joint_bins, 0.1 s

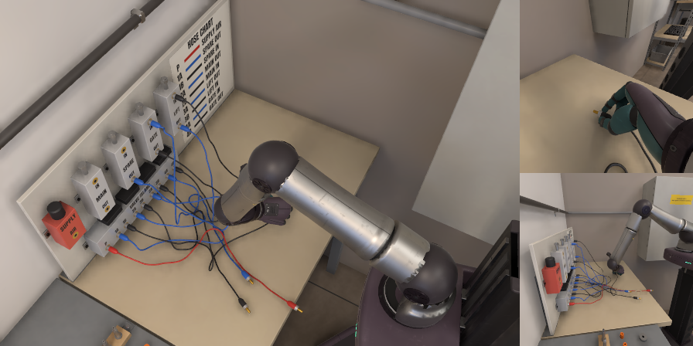R joints 13 68 -8 88 135 -61 24, 413 -303 27, 8 -62 -78, -99 -13 0, 2, tips 14 34 124, 16 58 126, 7 44 65, -10 43 57, -21 41 52. Torso joints 789. Base. Camera 245 507 1280, 16 -57 -80, -96 -27 0

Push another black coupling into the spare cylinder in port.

127 126 128 137 129 131 136 0 128 128 128 128 128 128 128 128 128 128 128 128 128 128 128 128 128 128 128
